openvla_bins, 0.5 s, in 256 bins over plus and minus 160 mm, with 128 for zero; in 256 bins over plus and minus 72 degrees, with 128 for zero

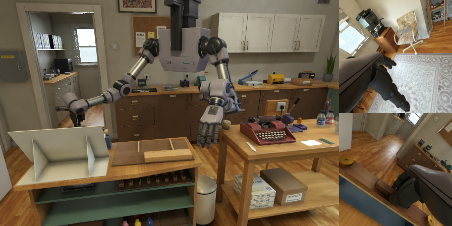R -593 87 1300, 0 95 30, -22 -29 93, 12, tips 15 32 124, 22 60 125, 5 59 125, -12 43 55, -28 40 51. L 152 105 838, 0 95 30, 51 -26 82, 96, tips 15 12 123, 26 -105 124, 5 -106 125, -16 -106 122, -40 -102 103. Base. Camera 1478, -1 -95 -30

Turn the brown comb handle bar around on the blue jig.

128 137 131 128 131 129 0 128 128 128 128 128 128 128 128 128 128 128 128 128 128 128 128 128 128 128 128 128 255 128 128 128 128 128 128 128 128 128 128 128 128 128 128 128 128 128 128
